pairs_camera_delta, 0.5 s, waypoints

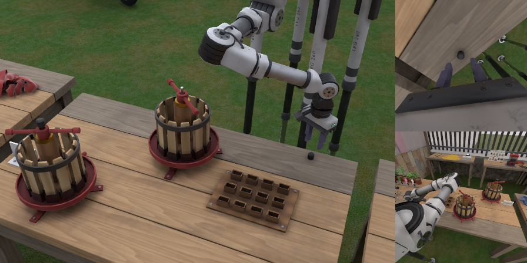R 395 34 1474, 0 78 62, -60 -50 63, 43. Base. Camera 1016, -1 -78 -62

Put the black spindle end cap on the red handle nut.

position x=-1 y=+46 z=+35 rotation rx=-0.1 ry=+0.4 rz=-0.5 | base forward=+0 left=+0 turn_left=+0.0
